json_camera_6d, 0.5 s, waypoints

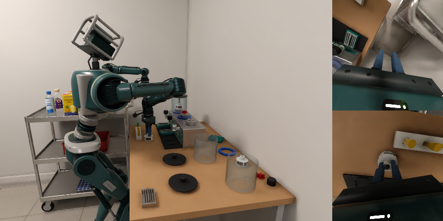R -115 151 1249, 0 97 25, -51 -22 83, 20. L -171 -107 1575, -1 97 24, -50 -21 84, 22. Base. Camera 504, 0 -97 -25
{"right": {"position": [-0.115, 0.151, 1.249], "rotation": [-0.862, 0.123, -0.492, -0.508, -0.216, 0.834], "gripper": 0.020}, "left": {"position": [-0.171, -0.107, 1.575], "rotation": [-0.866, 0.117, -0.486, -0.500, -0.214, 0.839], "gripper": 0.022}, "base": [0.000, 0.000, 0.000]}

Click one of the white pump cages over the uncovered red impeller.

{"right": {"position": [-0.099, 0.092, 1.241], "rotation": [-0.863, 0.121, -0.490, -0.505, -0.212, 0.837], "gripper": 0.009}, "left": {"position": [-0.171, -0.107, 1.575], "rotation": [-0.866, 0.120, -0.486, -0.501, -0.214, 0.839], "gripper": 0.022}, "base": [0.000, 0.000, 0.000]}
